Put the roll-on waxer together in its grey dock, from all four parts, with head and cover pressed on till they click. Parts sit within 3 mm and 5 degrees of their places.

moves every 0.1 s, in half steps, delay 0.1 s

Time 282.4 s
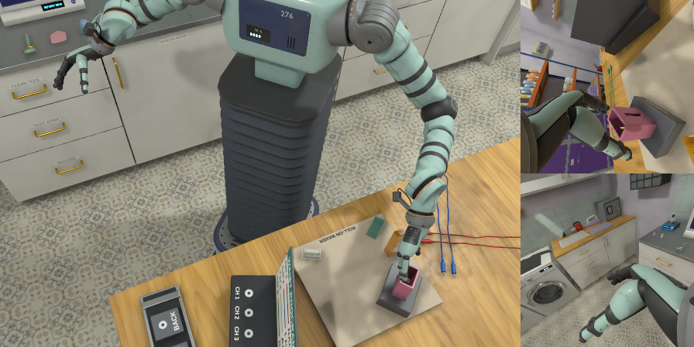C555 R392696451479558422415528544080t513490603i518589604m503590605e397709528 L600757368532592476559500580070t513503605i517421607m503419606e628721463

L507484552502534501500
L506488554502536501500i500498499e535462542
L504492553502536501500
L505496551502534501500
L506498547500530500500
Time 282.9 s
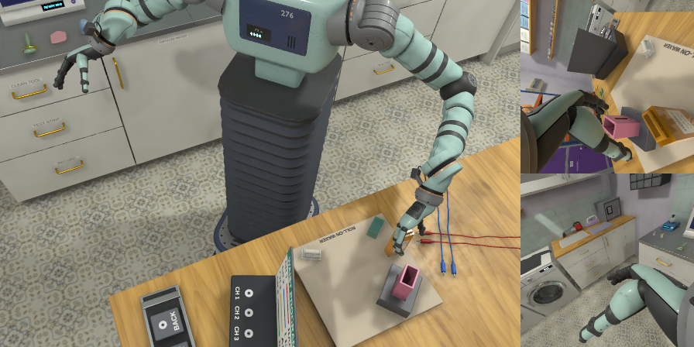C555 R392696451479558421415528544080t513490603i518589604m503590605e397709528 L601754382522592468583500556072t513503605i518418605m503419605e639710474

L505500541500524500500
L504504534502520501500
L503506525502516501500
L501508517500510500500
L501508510500506500500
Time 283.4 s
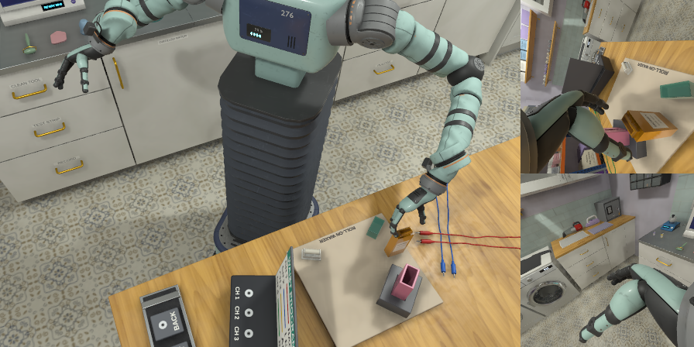C555 R392696451479558421415528544080t513490603i518589604m503590605e397709528 L602755392514592464593500536072t513503605i518418605m503419605e643705482

L501504506
hold
hold
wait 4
L500504500t500496500i500506500m500504500
L500512500
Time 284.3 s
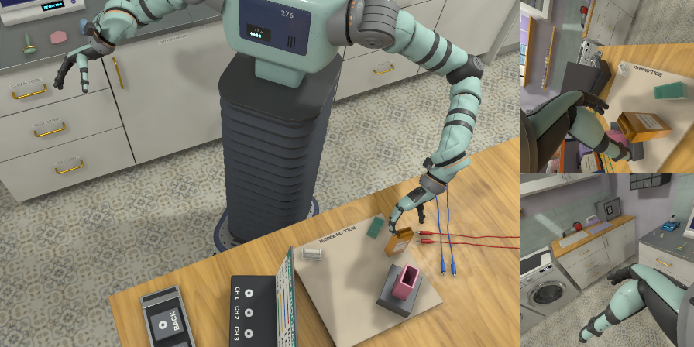C555 R392696451479558421415528544080t513490603i518589604m503590605e397709528 L602756393513592464594500534072t513503605i518419605m503419605e642706482

L500520500t500496500i500506500m500505500
L500528500t500496500i500506500m500505500
L500526500t500496500i500506501m500505500
L500520500t500496500i500506500m500505500
L499514502t500496500i500505500m500505500
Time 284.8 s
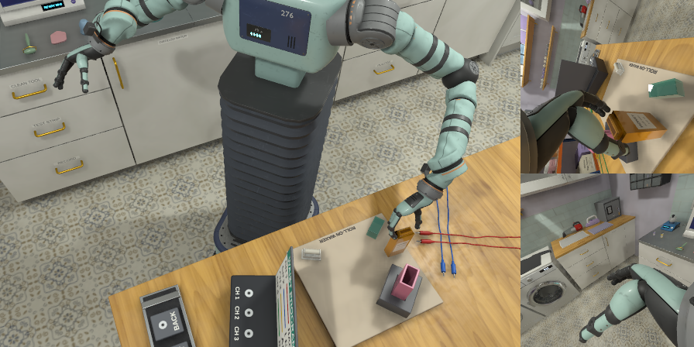C555 R392696451479558421415528544080t513490603i518589604m503590605e397709528 L602763393513592464594500534058t513497605i517428605m503426605e641709482

L499506502t500496500i500504500m500505500
Lt500496500i500505500m500505500
Lt500496500i500505500m500505500
Lt500496500i501500500m500505500
Lt500501500i500499500m500503500
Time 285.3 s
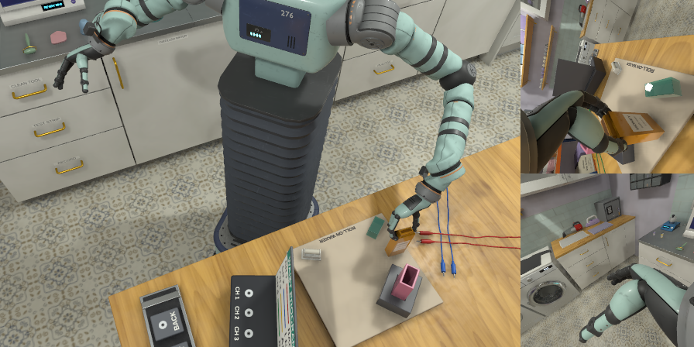C555 R392696451479558421415528544080t513490603i518589604m503590605e397709528 L602765393513592464594500534046t513492605i517434605m503433606e640710482

Lt500490499i500507499m500503499
Lt501479497i499514498m500506498
L500496500t502471494i499518496m500509497
L500488500
L499476502500498500500t502471493i500519495m500511497
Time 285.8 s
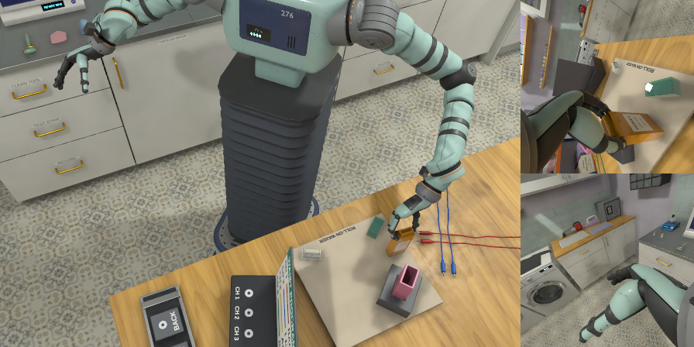C555 R392696451479558421415528544080t513490603i518589604m503590605e397709528 L602765393513592464594500534042t513490604i517435605m503435605e640710482

L497462501497492501500
L498448499497484501500t501472494e507488512
L498434496496474500500
L495424492494468501500
L495422485493466500500
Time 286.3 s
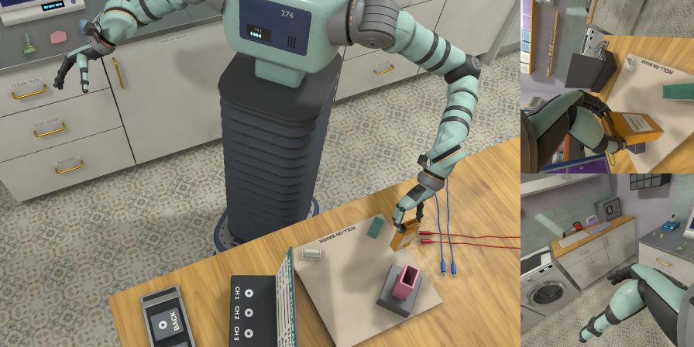C555 R392696451479558421415528544080t513490603i518589604m503590605e397709528 L602752392519591464588501548042t513490605i518436605m503435605e642707484

L494422477493464500500
L491426466493464500500e496508462
L488434456494466498500e494508444
L486448444494466498500e487508428
L486462434494464498500
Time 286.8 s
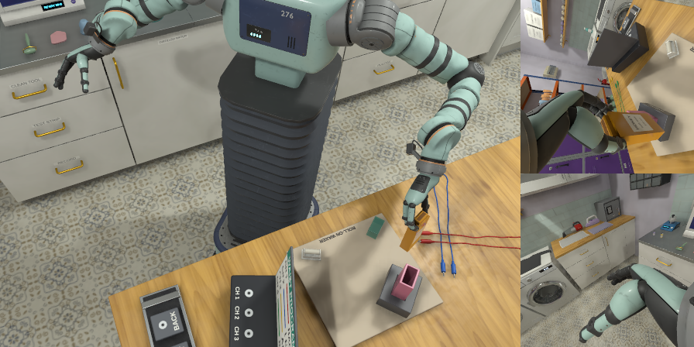C555 R392696451479558421415528544080t513490603i518589604m503590605e397709528 L600732383531589466567504574042t513490605i518436605m503435605e642706476

L484480435494468498500
L486498441494472498500
L490510453497478498500
L490516467498486499500
L493516481497492501500
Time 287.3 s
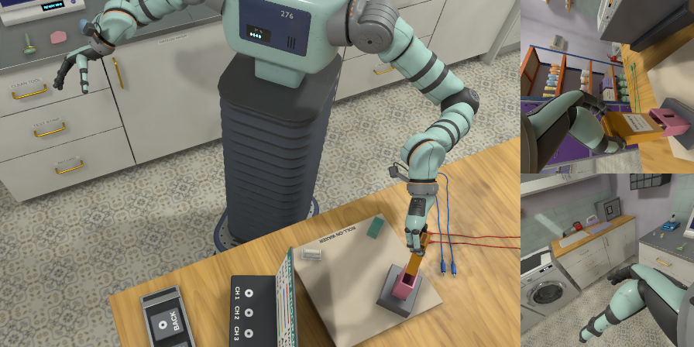C555 R392696451479558422415528544080t513490603i518589604m503590605e397709528 L597732366542587473544507589042t513490605i518436605m503435605e633711455

L497512493
L500504500
L501500503
hold
hold
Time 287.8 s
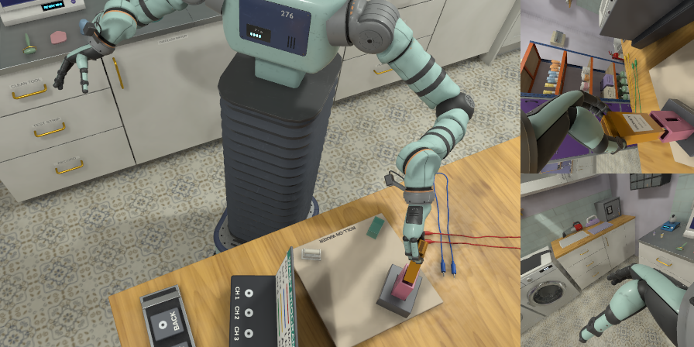C555 R392696451479558421415528544080t513490603i518589604m503590605e397709528 L597734365542587473543508590042t513490605i518436605m503435605e632713454

hold
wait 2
L502500501501500498500
L501502498
L500504500
L501506503
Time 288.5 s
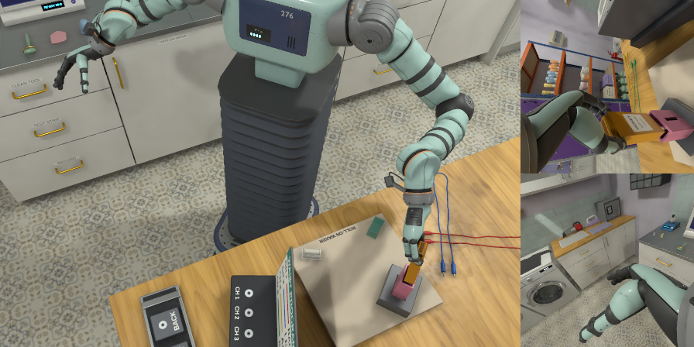C555 R392696451479558421415528544080t513490603i518589604m503590605e397709528 L597735364542587473543507590042t513490605i518436605m503435605e631713454

L500502507
L499498509502500501500
L500500504
L501504498503500502500
L505506492508500505500
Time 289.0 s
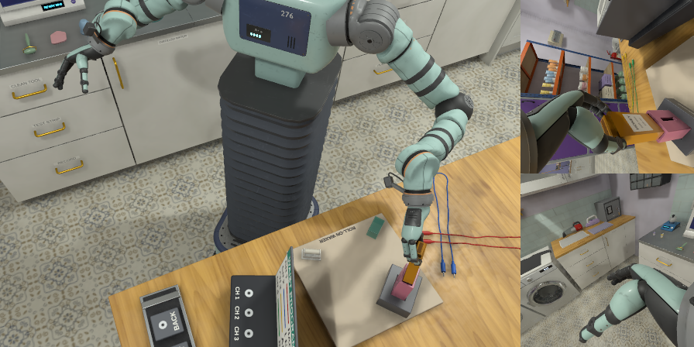C555 R392696451479558421415528544080t513490603i518589604m503590605e397709528 L597737365542587474543506590042t513490605i518436605m503435605e632713455

L508508488510500506500
L509514487512500508500
L509520489512500508500
L506532494507500504500
L503544499503500502500
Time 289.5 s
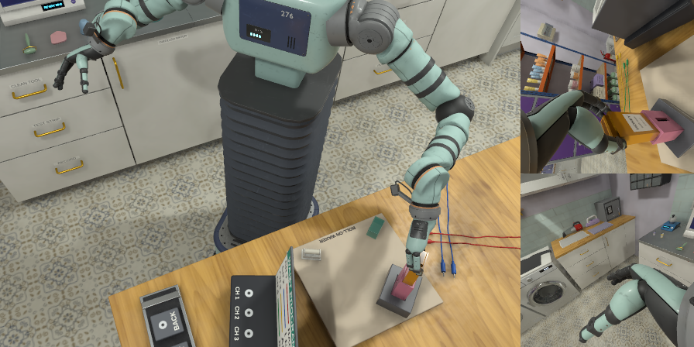C555 R392696451479558422415528544080t513490603i518589604m503590605e397709528 L599742362536592483543500590042t513490605i518436605m503435605e631712452

L502550501
L501550503
L501546503
L501536503
L501524503
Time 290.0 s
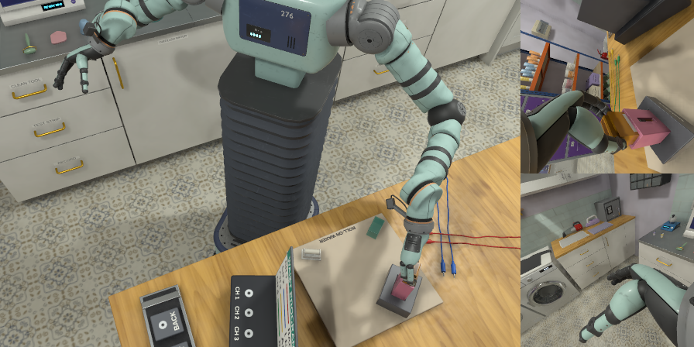C555 R392696451479558421415528544080t513490603i518589604m503590605e397709528 L599756361535592484543499590042t513490605i518436605m503435605e628717454

L499514502
L499506502
L499502502
hold
hold
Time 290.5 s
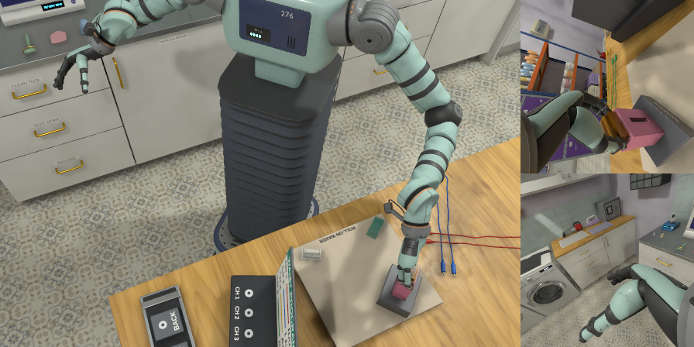C555 R392696451479558421415528544080t513490603i518589604m503590605e397709528 L599760361535592484543499590042t513490605i518436605m503435605e626719454

L501496503t501478496i499514497m501508498
Lt500492500i500505500m500503500
Lt500501500i500499500m500499500
Lt500501500i500499500
Lt500501500i500498500m500498500
Lt500501500i500498500m500497500
Lt500504500i500494500m500494500
Lt500508500i500489500m500490500
Lt500510500i500487500m500488500
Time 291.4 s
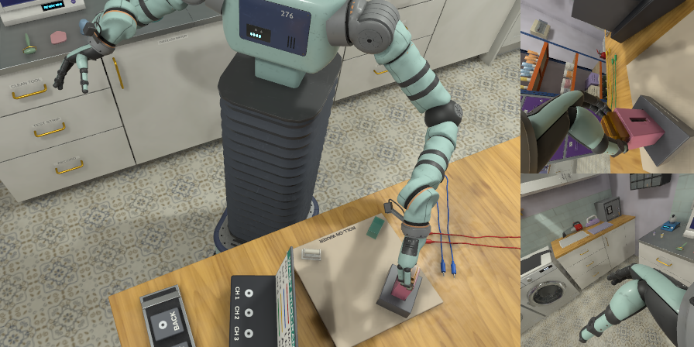C555 R392696451479558421415528544080t513490603i518589604m503590605e397709528 L599760361535592484543499590053t513495605i518430605m503429605e627719454

Lt500507500m500491500
Li500495500
L501494503
L501486503t500499500
L498478503
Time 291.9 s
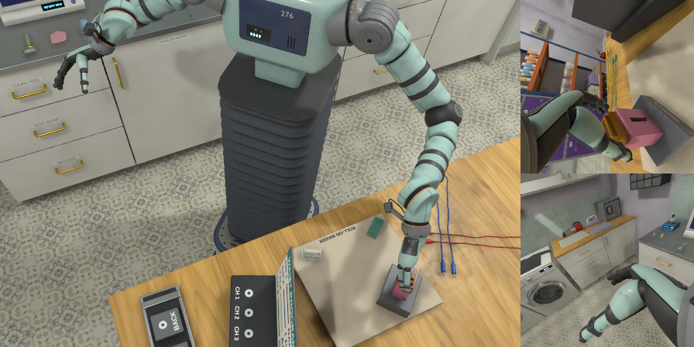C555 R392696451479558421415528544080t513490603i518589604m503590605e397709528 L599760362535592484543499590073t512504605i518418605m503419605e627719454

L487480509500502500500
L474486514500508500500
L463498521500518500500
L454506527500528500500
L447512530499534502500e503504514
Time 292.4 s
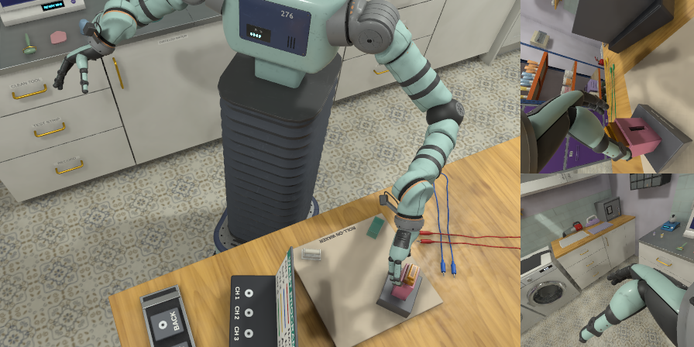C555 R392696451479558422415528544080t513490603i518589604m503590605e397709528 L591758366533592480555499584071t513503605i518418605m503419605e628718456

L446516532499536502500
L446516532500538500500
L446516532500538500500
L446518532501536503500
L447520530501536503500
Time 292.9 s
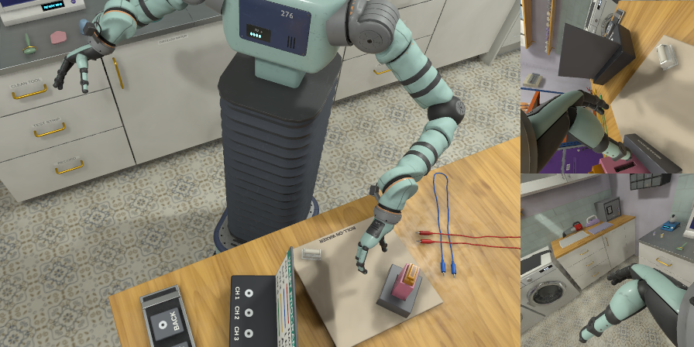C555 R392696451479558421415528544080t513490603i518589604m503590605e397709528 L577762373525592470578499562072t513503605i518418605m503419605e629718457

L447520530500538500500
L447520530500538500500
L447520530499536502500
L447522530501536503500e491504487
L448522529502536501500
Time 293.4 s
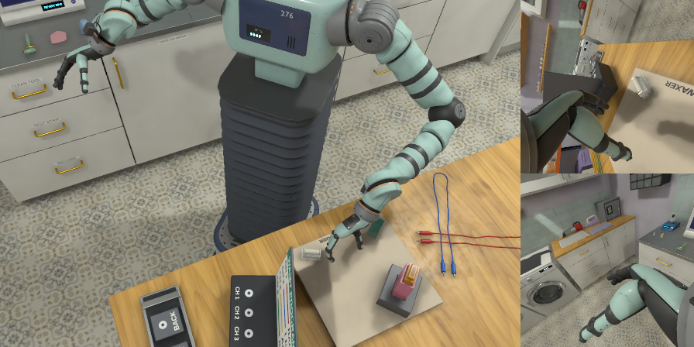C555 R392696451479558421415528544080t513490603i518589604m503590605e397709528 L560770382511592462596500528072t513503605i518418606m503419605e628718454

L450522530500536500500
L454520527500534500500
L460520522502530501500
L466518519501524503500
L472518518499516502500
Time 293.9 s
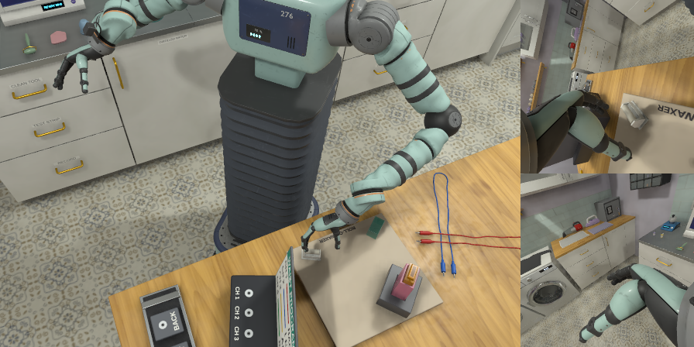C555 R392696451479558421415528544080t513490603i518589604m503590605e397708528 L548776387500592461600500500072t513503605i518418606m503419605e625718449

L480514513500510500500
L488510507
L495504504
hold
hold
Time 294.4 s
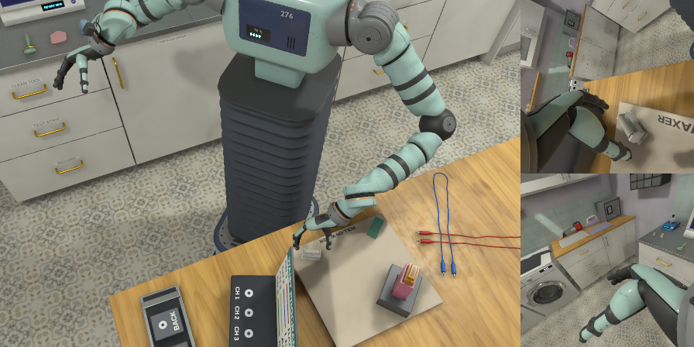C555 R392696451479558421415528544080t513490603i518589604m503590605e397709528 L544779390497592461600500494072t513503605i518418606m503419605e622720448

hold
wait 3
L503504502t500496500i500504500m500505500
L503514502
L503524502500502500500i500504500m500505500
L502530501t500497500i500504500m500505500
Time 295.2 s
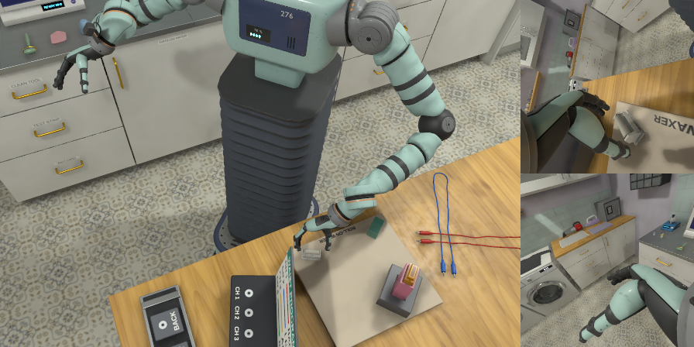C555 R392696451479558421415528544080t513490603i518589604m503590605e397709528 L544783390497592461600500493063t513499605i518422606m503423605e621721448

L502528501t500497500i500504500m500505500
L501522503t500497500i500504500m500505500
L501514503t500497500i500504500m500505500
L502506501t500497500i500504500m500505500
Lt500497500i500504500m500505500
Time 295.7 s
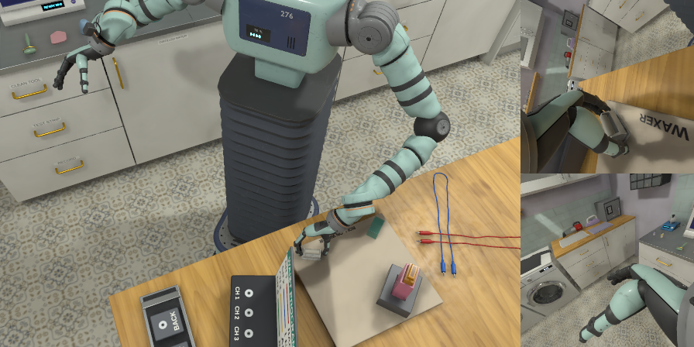C555 R392696451479558421415528544080t513490603i518589604m503590605e397709528 L544789390497592461600500493054t513495605i518428606m503430605e619723449

Lt500497500i500504500m500505500
Lt500497500i500505500m500505500
Lt500496500i500505500m500505500
Lt500501500i500505500m500500499
Li500505500
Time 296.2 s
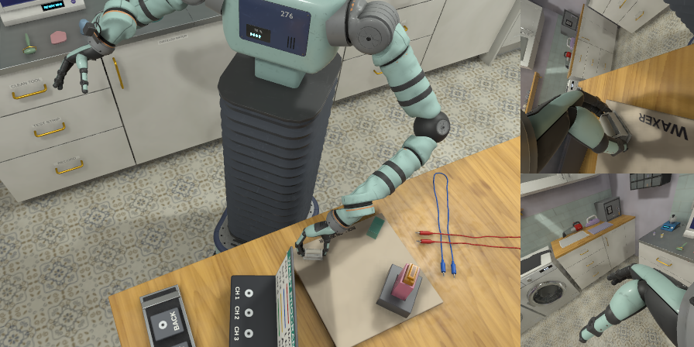C555 R392696451479558421415528544080t513490603i518589604m503590605e397709528 L544789390497592461600500493045t513493605i518434606m503436606e619723449

Lt500494499m500503499
L502488501t501481498i500509498m500507499
L506478499500498500500t502471495i499515496m501510498
L519466493500490500500t502471495i499516496m501510498e513492509
L530456486500482500500t502470494i499518495m500512497
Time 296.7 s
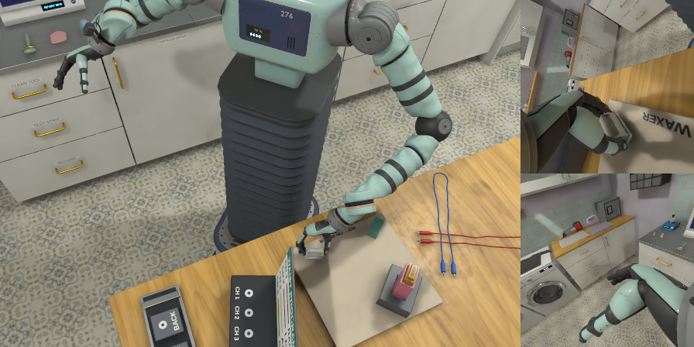C555 R392696451479558421415528544080t513490603i518589604m503590605e397709528 L545786389498592461600500495042t513492604i517437605m503437605e620722449

L542448479500472500500m500512497
L548446476500466500500
L552446474500464500500i500517496
L554446471500462500500
L556448469498462499500e514494519
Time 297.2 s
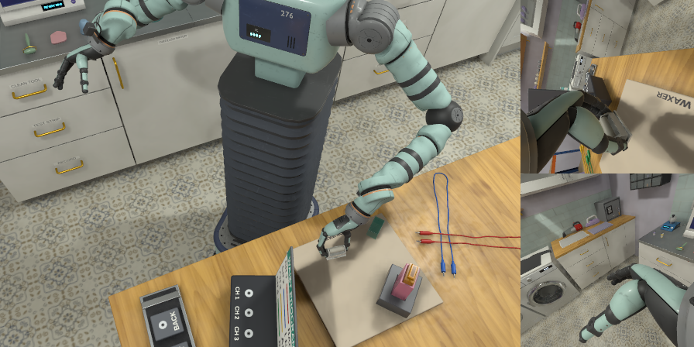C555 R392696451479558421415528544080t513490603i518589604m503590605e397709528 L558772383509592462597500524042t513492605i517437605m503437605e627718453

L557450470498464499500e512496518
L557450470500462500500
L557452470500462500500
L558452469498462499500
L561456468498462499500
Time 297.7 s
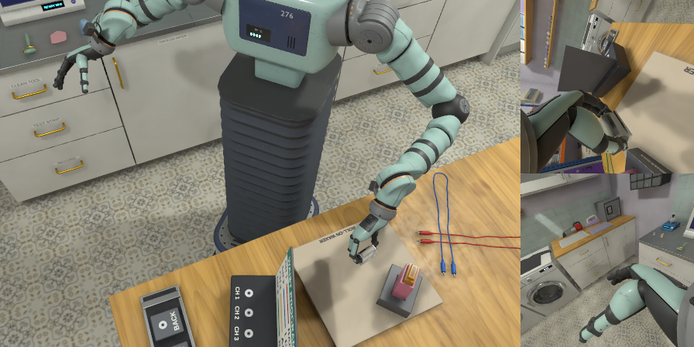C555 R392696451479558421415528544080t513490603i518589604m503590605e397709528 L574759374522592468582500557042t513492605i517437605m503437605e630715456

L561458468500464500500
L561460468500464500500
L558466469498466499500
L554476471498470499500
L547490475500476500500
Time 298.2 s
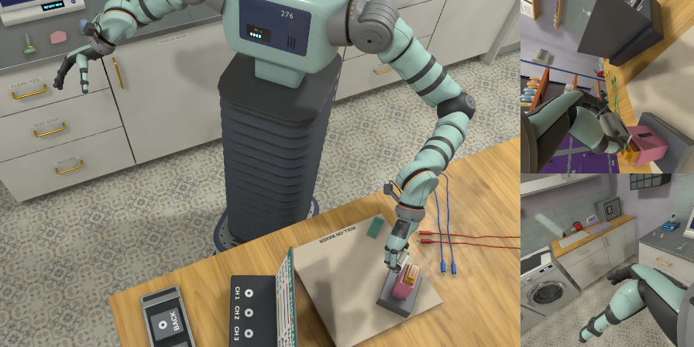C555 R392696451479558421415528544080t513490603i518589604m503590605e397709528 L591749365531592477558500581042t513492605i517437605m503437605e632712454

L538500482500482500500
L523508491
L508512498498498499500
L502506501
L501500503t500470494
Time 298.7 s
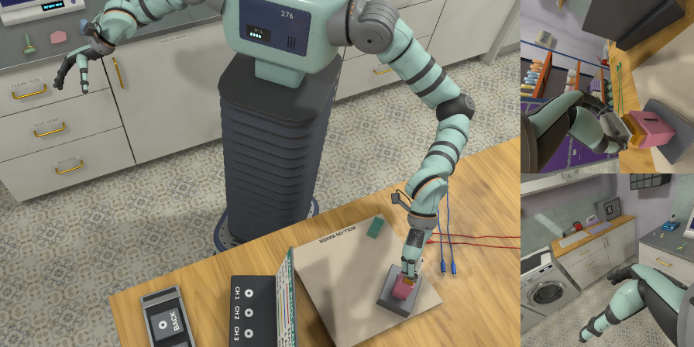C555 R392696451479558422415528544080t513490603i518589604m503590605e397709528 L599751361533592480549501587042t513492605i517437605m503437605e631713454

hold
hold
hold
hold
hold
L499502502499498494500t503466492i500520495m501513496
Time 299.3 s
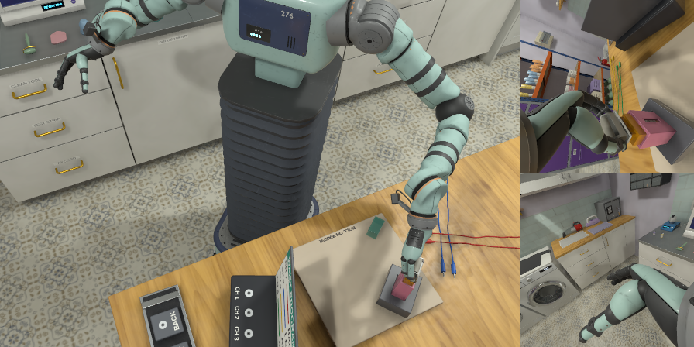C555 R392696451479558421415528544080t513490603i518589604m503590605e397709528 L599751361534592480549501587042t512492605i517437605m503437605e632713454

L499508502497498491500t503466491
L499508502495500492500t503465491
L499506502m500514495
L501506503
L502506501
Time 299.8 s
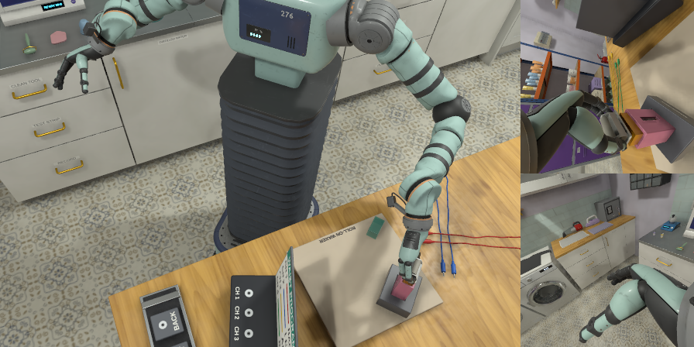C555 R392696451479558421415528544080t513490603i518589604m503590605e397709528 L599754361538590479549500587042t512491605i519437605m504437605e630714454

L502508501500498500500
L502510501
L503514499502496501500
L503516499t505466491i499520494
L506520499500498500500
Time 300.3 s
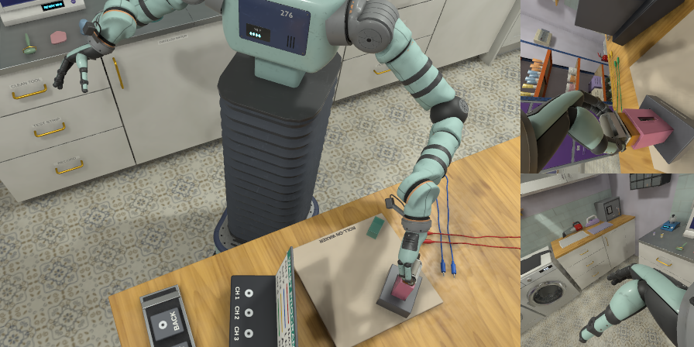C555 R392696452479558421415529544080t513490603i518589604m503590605e397709528 L598755361539590479547500588042t510492604i518438605m504437605e629716454

L507522497
L508522498t507465491i499519495
L507522500t505465492i499520495m500513497
hold
hold
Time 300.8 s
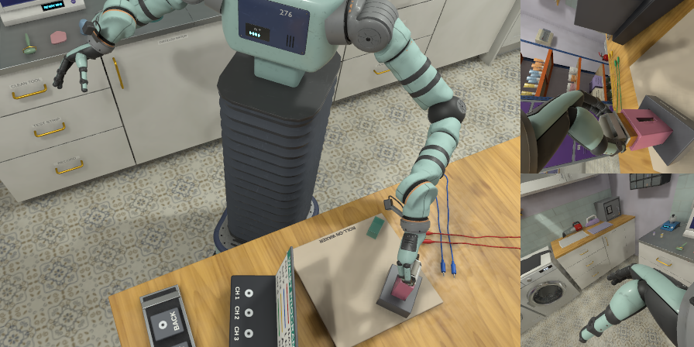C555 R391696452479558421415529544080t513490603i518589604m503590605e397709528 L598756361539590478546501589042t510492604i517438605m503437605e629717454

hold
L506506499t503482498i500510498m501507498
L503496499t501500500i500500501m500501500
L503494499t500501500i500499500m500499500
Lt499501500i500499500m500498500
Lt499501500i500498500m500498500
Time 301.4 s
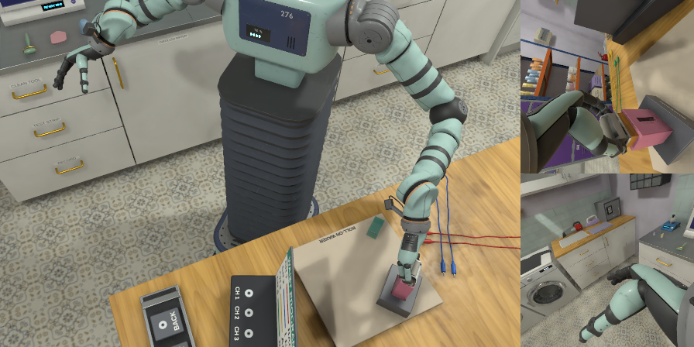C555 R392696451479558422415528544080t513490603i518589604m503590605e397709528 L599756361539590479546500589045t510495604i517437606m503437605e629716454

Lt499502500i500497500m500497500
Lt501505500i500490500m500491500
Lt502508500i500486500m500486500
Lt502511500i500483500m500483500
Lt502507500m501488500
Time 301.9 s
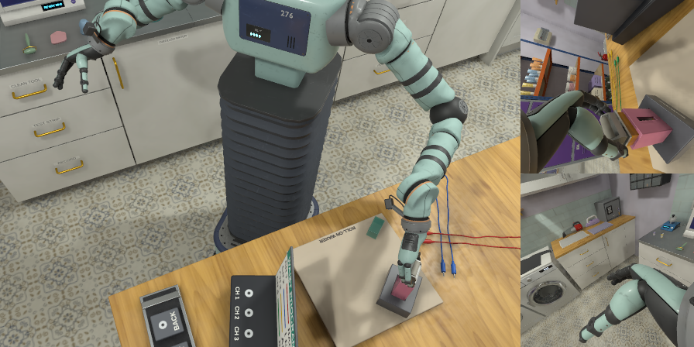C555 R392696451479558421415528544080t513490603i518589604m503590605e397709528 L599756361539590480546500589060t510500604i517427606m503427606e629716454

hold
L499490502
L499480502e500500500
L499468509
L497458519
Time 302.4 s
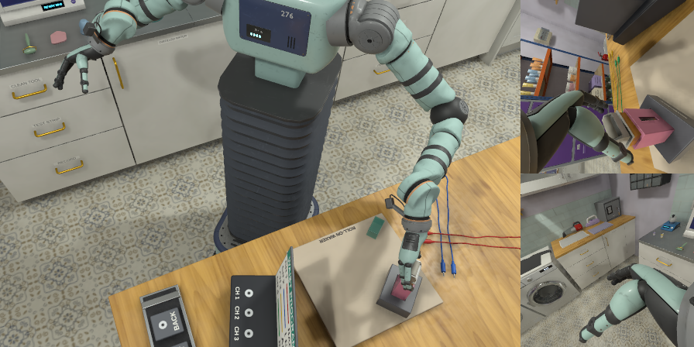C555 R392696451479558421415528544080t513490603i518589604m503590605e397709528 L599753361539590480546500589079t512506604i517415605m504415606e630716454

L494464539501500503500
L491486566502502504500
L488508585
L485526593501502503500
L485538593502502504500
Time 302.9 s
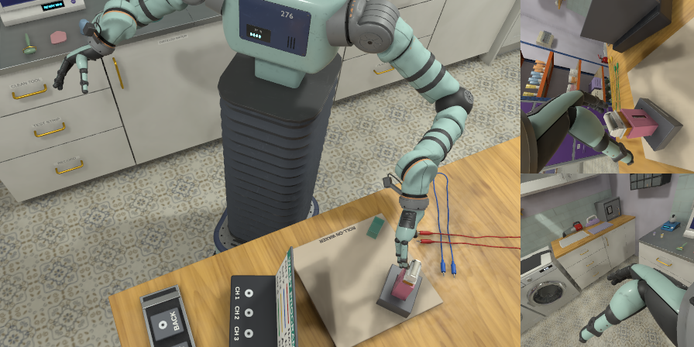C555 R392696451479558422415528544080t513490603i518589604m503590605e397709528 L596750377537591480547501588079t512507604i517415605m504415606e635715468

L486548588503502502500
L486554584503504502500
L487558580502504504500
L488560571502502504500
L491558558503502502500
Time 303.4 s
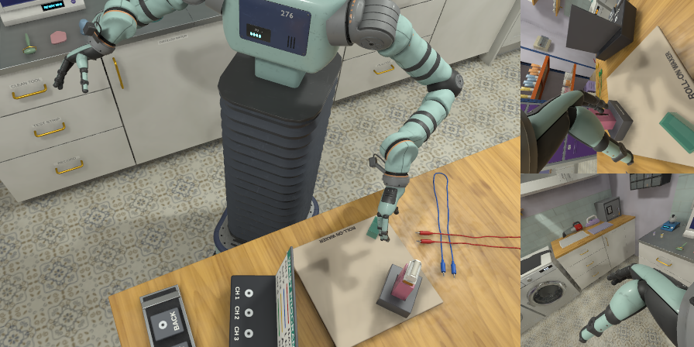C555 R392696451479558421415528544080t513490603i518589604m503590605e397709528 L592763399534592480550501587079t512507604i517415605m504415606e634719485

L494554543
L496546528
L496536517501500503500
L498522506
L499510502
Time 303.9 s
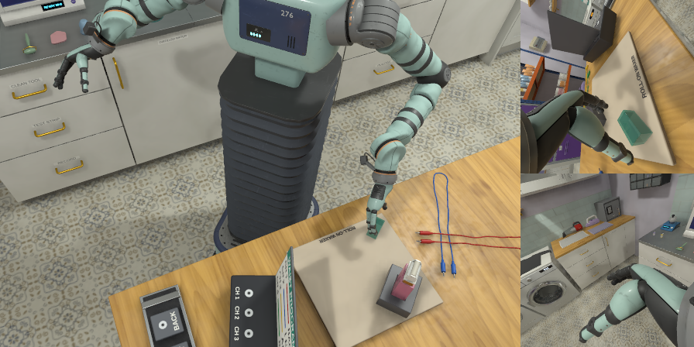C555 R392696451479558421415528544080t513490603i518589604m503590605e397709528 L590777409532593481551500586079t512507604i517415605m504415606e630722496

L500504500
hold
hold
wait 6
L501498498
hold
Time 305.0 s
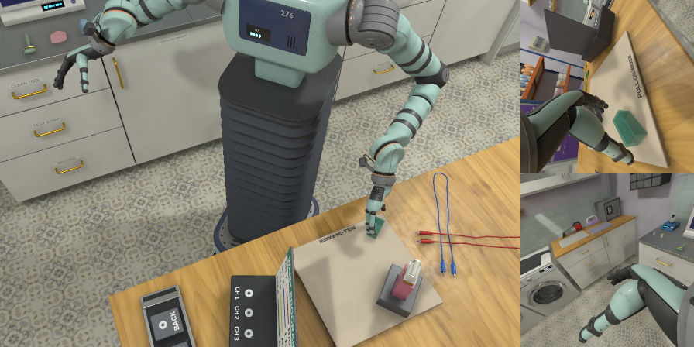C555 R392696451479558421415528544080t513490603i518589604m503590605e397709528 L590779410532593481551500586079t512507604i517415605m504415606e629722497

hold
hold
L500504500t500494500i500504500m500504500
L503512499501502498500
L503520499i500504500m500504500
L501526498t500496500i501504500m500504500
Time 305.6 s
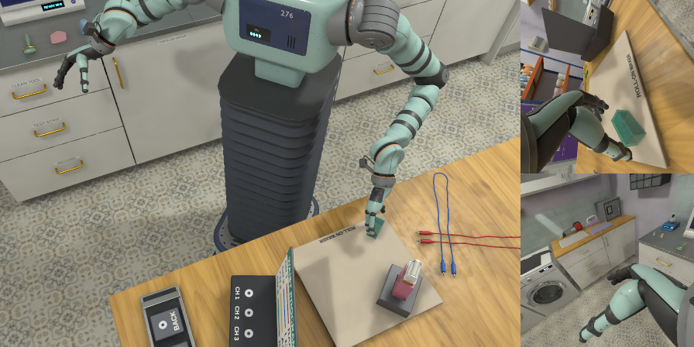C555 R392696451479558421415528544080t513490603i518589604m503590605e397709528 L591781409532593481551500586071t513502605i517419606m504418606e629722496

L500526500t500495500m500504500
L499520502t500495500i500504500m500504500
L502512501t500495500i500504500m500505500
L500506500t500495500i500504500m500505500
L500502500t500495500i500504500m500505500
